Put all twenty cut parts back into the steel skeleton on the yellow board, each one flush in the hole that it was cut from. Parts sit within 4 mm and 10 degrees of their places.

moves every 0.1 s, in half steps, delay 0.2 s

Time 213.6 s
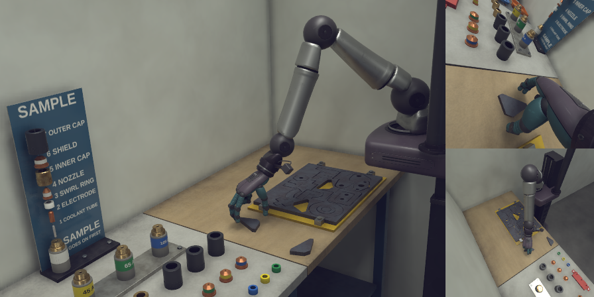C519 R510673587499600499405499470079t515500625i524594626m507594625r490541566l478539560e568541615

R504518501499500502500t500511500i500489500m499488500
R504532500
R504530500t500510500i500490500m500488500
Rt500510500i500489500m500488500
R502500501t500510500i500488500m500488500
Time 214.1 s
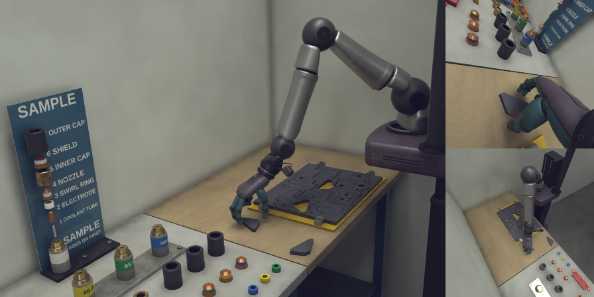C519 R510675587499600499405498470062t515508625i524585626m506585625r490541566l478539560e567543616

Rt500509500i500488500m500490500
Ri500493500m500502500
Rt500505499i499497499m500496499l501500499
Rt501519496i499492498m500490497r500500497l501501498
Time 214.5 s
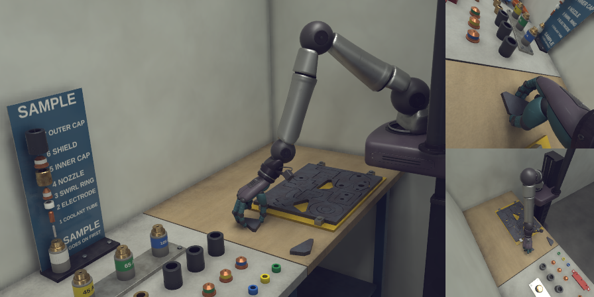C519 R510677587498600499405498469043t515517625i524574626m506574626r490541566l478539560e566544615

R503494499t503531491i498486496m499482494l501500497
R503482499t503535489i498484495m499482493r500500497l501500497
R504466500502498501500t503536488i498481494m499479492r500500497l501500497
R507454503502486501500m500479493r500500497
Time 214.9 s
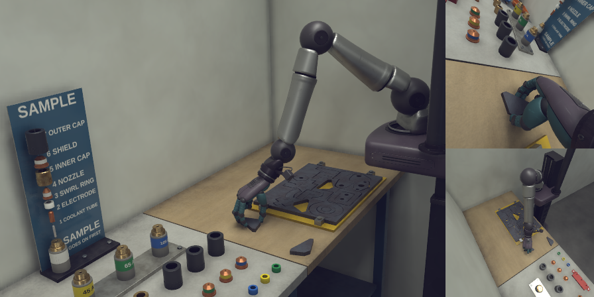C519 R510677587498600499405498470039t515518624i524571625m506573626r490541564l479539558e566544616

R513452505500472500500i498481495m500480493r500500497l500500498
R519456512500456500500t502534489i498483495m500481493r500500497l500500498
R527464514498444499500t502531491i498484496m499482494l500500498
R534472517500436500500t502529492i498485496m499484494r500501497l500501498
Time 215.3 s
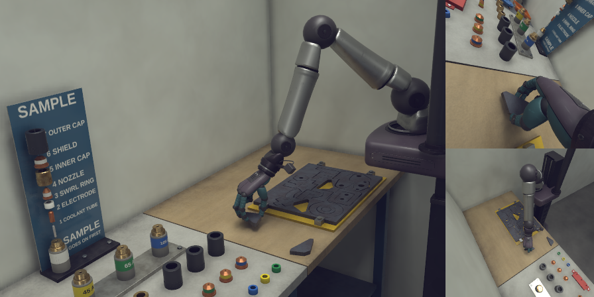C519 R511671587498600500407498463038t515519624i524570625m507573626r490540561l479539555e569540619

R540480519500432500500t501527493i498486497m499484495l500501498
R541488522500432500500t501526493i498487497m499485495
R541492522498432499500t501525494m499486496r500501499l500501499
R541494522497432501500t501524494i499488497
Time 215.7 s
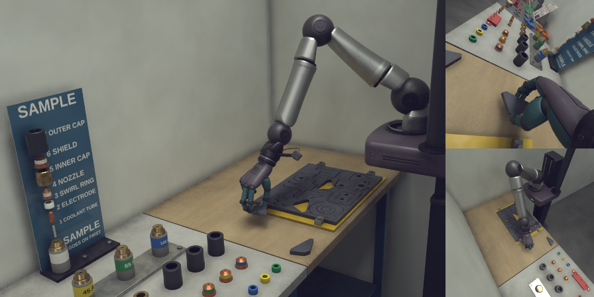C519 R516667590499600500425499434038t515518625i524570625m507573626r490541557l479540552e572543645

R541494522497432501500r499501499l500501499
R543494523499432502500r499501499
R543494521500434500500t501525494i498487497
R543496521500434500500t501526494m500485495
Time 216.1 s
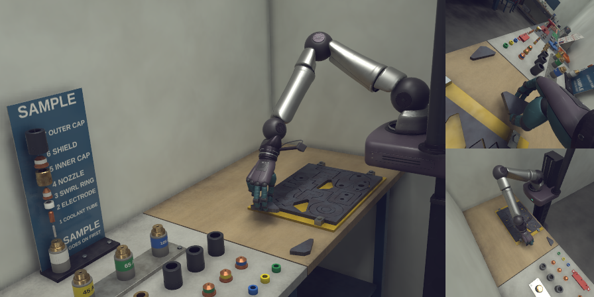C519 R523666593499600500457500410039t515518624i524570626m506573626r490542556l478541551e578560672

R543498521498434499500r500501500
R543498521498434499500t501527493
R545498522500432500500
R546496520502432501500
